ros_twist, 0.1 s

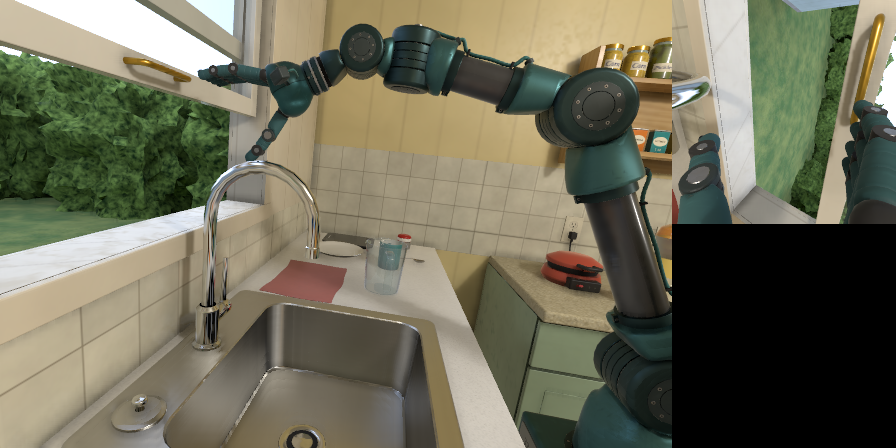R 781 -13 603, 87 6 -49, 49 6 87, 126, tips 0 -76 144, 35 74 147, 12 75 146, -12 74 147, -35 74 147. Camera 490 602 557, 14 -97 -20, -98 -16 10

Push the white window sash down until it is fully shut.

twist: {linear: {x: 0.099, y: 0.195, z: 0.096}, angular: {x: 0.02, y: -0.16, z: -0.38}}
gripper: {position: 0.126}
thumb: {thumb_x: 0.000, thumb_y: 0.000, thumb_z: 0.000}
index: {index_x: 0.000, index_y: 0.000, index_z: 0.000}
middle: {middle_x: 0.000, middle_y: 0.000, middle_z: 0.000}
ring: {ring_x: 0.000, ring_y: 0.000, ring_z: 0.000}
little: {little_x: 0.000, little_y: 0.000, little_z: 0.000}
